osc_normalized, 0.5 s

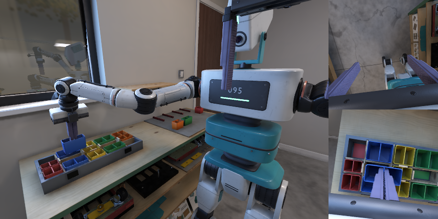R 559 -535 136, -1 -26 -97, -100 -1 1, 2. L 415 150 413, 0 0 -100, 0 -100 0, 128. Base. Camera 710 204 443, -68 -68 -26, -71 71 -2

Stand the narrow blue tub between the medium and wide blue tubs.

[0.086, 0.002, -0.086, 0.000, 0.000, 0.000, 1.00, 0.000, 0.000, 0.000, 0.000, 0.000, 0.000, -1.00, 0.000, 0.000, 0.000]
